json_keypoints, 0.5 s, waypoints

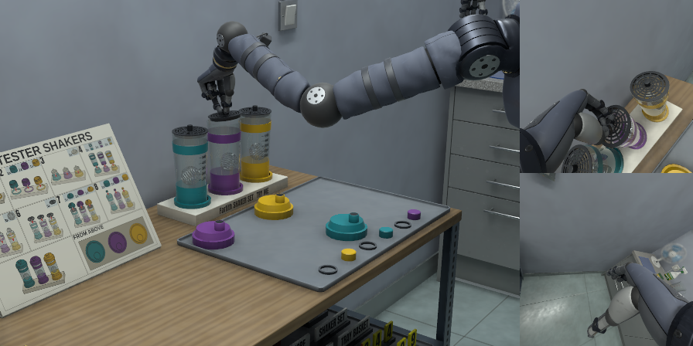R 589 -30 449, 0 0 -100, 100 0 0, 96, tips 15 -12 123, 21 106 124, 4 106 125, -13 107 122, -28 104 102. L 541 654 246, 1 -9 -100, -94 -34 2, 2, tips 15 -37 123, 24 -55 126, 5 -53 125, -10 -43 56, -22 -42 51. Base. Camera -1439 1007 738, 93 -21 -31, -22 -98 0
{"right": {"points": [588.8, -30.4, 568.8, 530.8, -30.4, 448.8, 646.8, -30.4, 448.8], "thumb": [14.9, -12.0, 123.1], "index": [21.1, 105.6, 124.2], "middle": [3.9, 106.3, 125.3], "ring": [-12.5, 106.7, 121.6], "little": [-28.2, 104.4, 102.2]}, "left": {"points": [539.9, 665.7, 365.5, 530.5, 650.7, 246.3, 551.4, 658.2, 245.8], "thumb": [14.6, -37.1, 123.5], "index": [23.8, -55.4, 126.0], "middle": [5.3, -53.4, 125.1], "ring": [-9.8, -43.0, 55.8], "little": [-21.7, -41.7, 50.7]}, "base": [0.0, 0.0, 0.000]}

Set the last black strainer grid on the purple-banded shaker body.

{"right": {"points": [588.6, -30.7, 568.9, 530.6, -30.8, 448.9, 646.6, -30.8, 448.9]}, "left": {"points": [542.6, 668.7, 357.4, 535.8, 656.7, 237.8, 554.6, 663.4, 237.7], "thumb": [16.7, -51.8, 118.4], "index": [20.9, -43.0, 120.9], "middle": [5.6, -47.6, 122.2], "ring": [-9.9, -43.2, 55.7], "little": [-21.1, -40.9, 51.1]}, "base": [0.1, 0.0, 0.000]}
